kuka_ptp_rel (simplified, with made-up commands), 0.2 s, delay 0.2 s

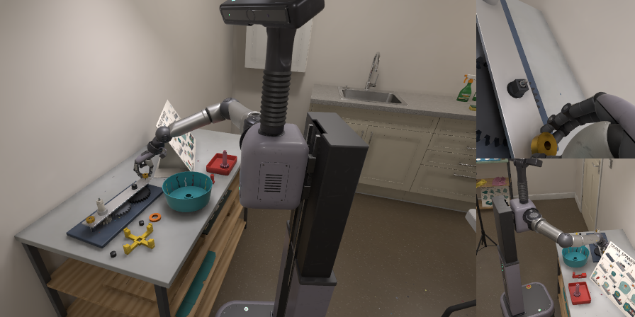R joints 94 75 66 93 -97 -34 13, 531 -330 82, -1 2 -100, 98 18 0, 19, tips 13 22 104, 20 53 106, 5 54 105, -8 36 47. Torso joints 791. Base. Camera 136 623 688, 0 -88 -47, -100 -1 3

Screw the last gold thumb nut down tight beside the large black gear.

PTP_REL {A1 -0.13, A2 -0.17, A3 -0.20, A4 0.01, A5 -0.95, A6 0.27, A7 0.66}
GRIP(4.0)
SET_thumb({thumb_x 0.5, thumb_y 3.9, thumb_z -1.3})
SET_index({index_x -0.7, index_y -2.5, index_z -0.4})
